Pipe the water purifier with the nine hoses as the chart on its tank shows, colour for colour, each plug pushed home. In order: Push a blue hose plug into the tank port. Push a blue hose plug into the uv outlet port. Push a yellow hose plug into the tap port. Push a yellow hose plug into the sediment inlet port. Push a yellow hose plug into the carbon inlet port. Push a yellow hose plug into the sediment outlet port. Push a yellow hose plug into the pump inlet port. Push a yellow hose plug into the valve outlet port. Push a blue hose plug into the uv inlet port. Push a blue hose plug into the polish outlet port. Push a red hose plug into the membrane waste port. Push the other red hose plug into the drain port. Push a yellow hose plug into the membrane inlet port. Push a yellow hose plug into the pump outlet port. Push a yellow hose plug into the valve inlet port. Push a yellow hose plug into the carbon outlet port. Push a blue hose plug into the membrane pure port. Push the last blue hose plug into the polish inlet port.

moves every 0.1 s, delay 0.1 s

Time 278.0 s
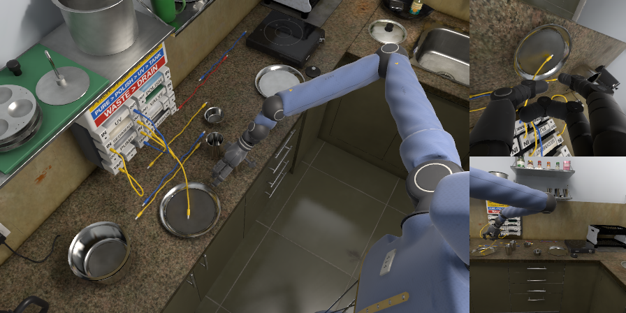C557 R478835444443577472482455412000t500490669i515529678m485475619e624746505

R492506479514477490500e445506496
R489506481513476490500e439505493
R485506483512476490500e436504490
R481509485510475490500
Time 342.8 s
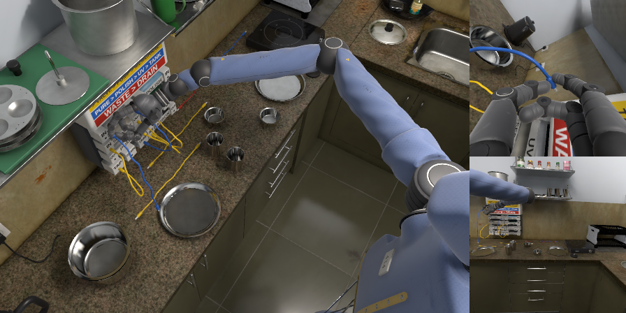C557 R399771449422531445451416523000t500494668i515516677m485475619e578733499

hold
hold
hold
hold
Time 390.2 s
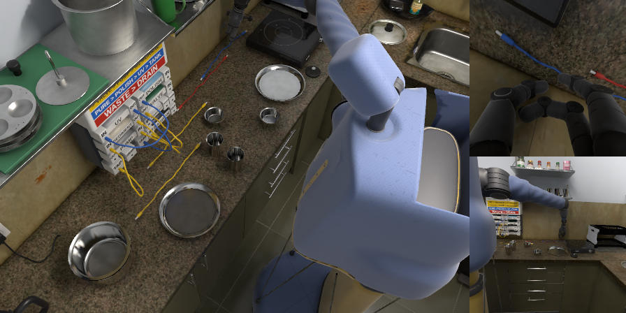C557 R491860683475596516481511402000t500490669i515528678m485475619e580743587

hold
R501498497500503500500
R500498495500506500500
R500498492499510501500
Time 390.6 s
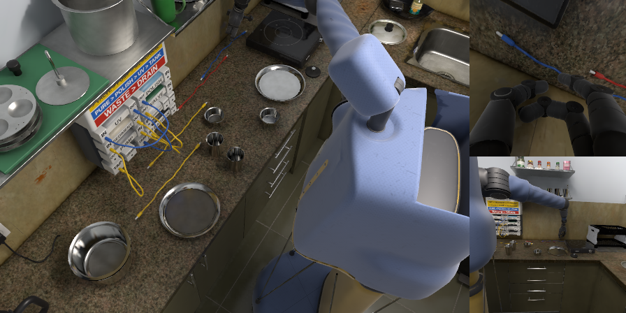C557 R491860682476596517478511403000t500490669i515528678m485475619e581743587

R500497490498515502500
R499496488498520502500
R499497486498524502500
R498498484498526503500
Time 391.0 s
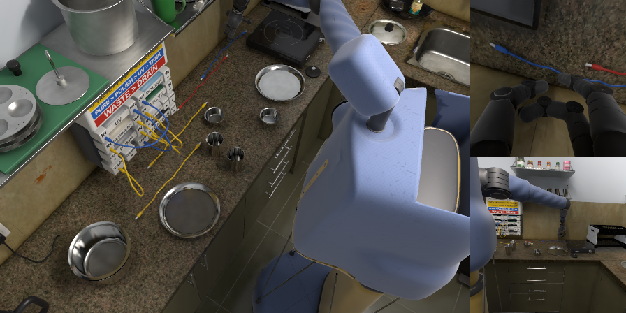C557 R491859679478595520455508411000t500490669i515528678m485475619e585743588

R498497484498527504500e502502500
R499497484498527504500
R498497484498526505500
R498498483498527505500
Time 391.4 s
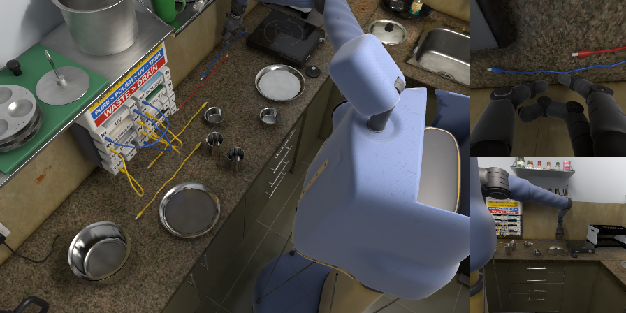C557 R490859673481595525424502435000t500490669i515528678m485475619e590742588

R498497485498527505500
R499498484498527505500
R499498485499527506500
R498499485500526506500
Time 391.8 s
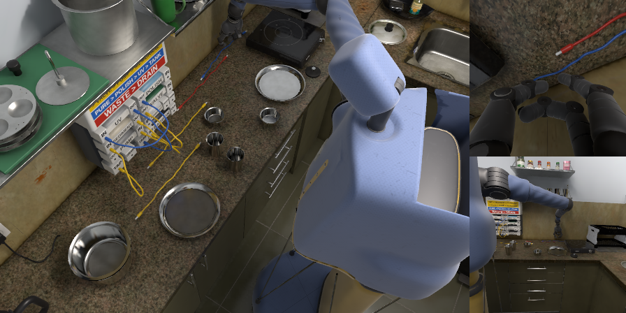C557 R489859667485594530405494469000t500490669i515528678m485475619e592744588

R498499484500526506500
R498499484500527507500
R499499485500527507500
R498500485500526508500e495506499
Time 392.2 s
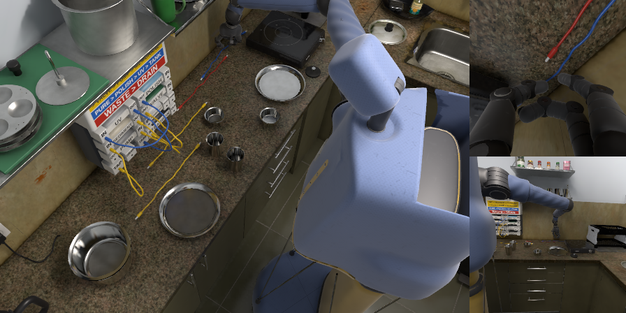C557 R488859661488593535401485507000t500490669i515528678m485475619e593745587

R498501484501526508500e495506499
R498501485501527508500e493506499
R498502485501526508500
R499502487501525509500
